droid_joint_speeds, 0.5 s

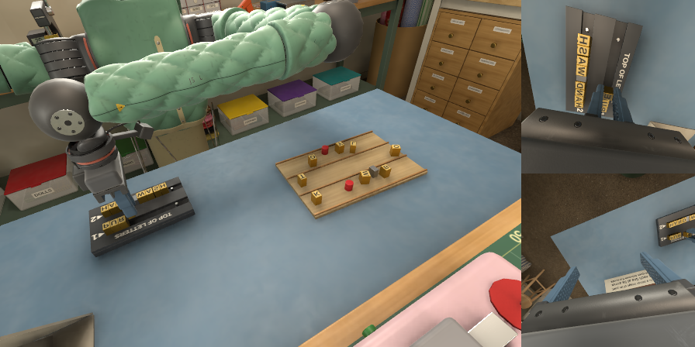R joints 114 67 -84 111 -71 112 -131, 632 -410 273, 0 0 -100, 0 100 0, 110. L joints 100 20 -92 103 99 -90 -1, 685 -106 64, 0 1 -100, 100 10 0, 17. Torso joints 456. Camera 1120 36 442, -72 22 -66, 36 93 -8

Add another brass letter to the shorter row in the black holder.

[0.00, 0.00, 0.00, 0.00, 0.00, 0.00, 0.00, 0.00, 0.00, -0.01, 0.00, -0.01, 0.00, 0.00, 0.03, 0.91, 0.000]
